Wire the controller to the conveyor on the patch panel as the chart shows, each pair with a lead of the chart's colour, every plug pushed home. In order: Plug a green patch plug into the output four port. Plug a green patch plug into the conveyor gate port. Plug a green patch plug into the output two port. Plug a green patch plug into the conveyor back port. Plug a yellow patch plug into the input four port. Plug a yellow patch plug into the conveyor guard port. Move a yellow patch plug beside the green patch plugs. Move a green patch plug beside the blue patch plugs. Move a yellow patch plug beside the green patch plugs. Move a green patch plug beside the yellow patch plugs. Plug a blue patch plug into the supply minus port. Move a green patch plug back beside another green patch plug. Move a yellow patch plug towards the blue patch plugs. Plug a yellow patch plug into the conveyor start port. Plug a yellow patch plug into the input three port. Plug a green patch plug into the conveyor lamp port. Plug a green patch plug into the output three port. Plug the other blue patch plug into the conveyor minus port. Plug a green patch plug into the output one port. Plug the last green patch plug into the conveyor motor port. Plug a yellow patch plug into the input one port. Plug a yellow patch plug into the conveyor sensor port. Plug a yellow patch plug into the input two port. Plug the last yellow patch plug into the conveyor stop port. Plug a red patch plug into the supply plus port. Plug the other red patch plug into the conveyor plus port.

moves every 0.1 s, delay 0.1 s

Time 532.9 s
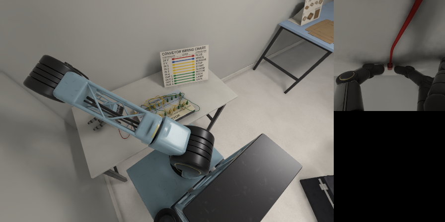C558 R383740392441573535441490420023t500476657i530626656m500522660r470625657e417580330 E463558

Ri500498502
hold
Ri500498502
hold
R500501500502500499500t500504500i500499501m500496500
Rt500505500m500495500
R500503499
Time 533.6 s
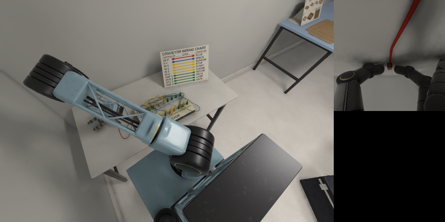C558 R383740392441573535441491420020t500477658i530626656m500520660r470625657e416581329 E463558

R500506500t500504500i500499501m500495500
R500506500502500499500t500503500i500499501m500495500
Rm500495500
Rt500498501m500499500
Rt500503498i500495504m500491495r500496504
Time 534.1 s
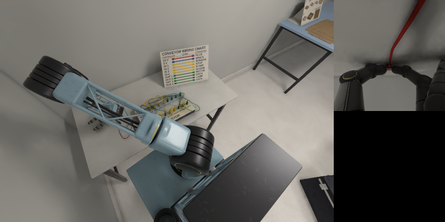C558 R383741392441573536440491420010t500482657i530627655m500515660r470625657e416581329 E463558

Rt500509495i500492507m500483489r500493506
Rt500512493m500479486r500493506
R500505499m500481488r500492506
R500505499t500513494m500480488r500492506
Rr500492506
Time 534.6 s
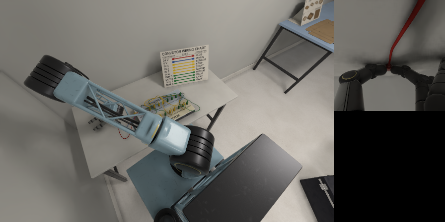C558 R382741392441573535441490420007t500482656i530626655m500512658r470616664e416581330 E463558

Rr500492505
Rr500492505
R500497499r500492505
R500485499r500492505
R500466499i500493506
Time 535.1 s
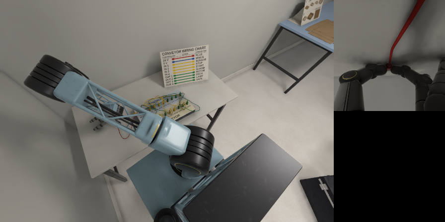C558 R383740391441573535441491420007t500483656i530623658m500513659r470604672e417578328 E463558

R502448498t500511495i500492506m500482490
R507441497500500498500t500509496i500492506m500484492e523445482
R512443495499499497500t500510495i500492506m500482490e528443484
R518450491497498495500t500512493i500492505m500479487e535444491
R525458487494498491500i500492505
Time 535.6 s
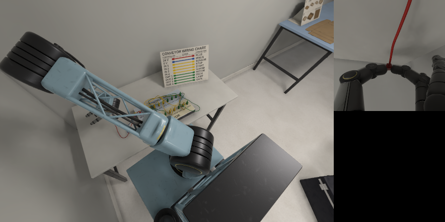C558 R386714390443575535441493419007t500483657i530612667m500513659r470600675e430552321 E463558

R530465484493497489500t500514493i500492505m500478487
R530476482492496488500i500492505
R529487480492496488500i500492504
R527493481492497488500
R522495484493497489500
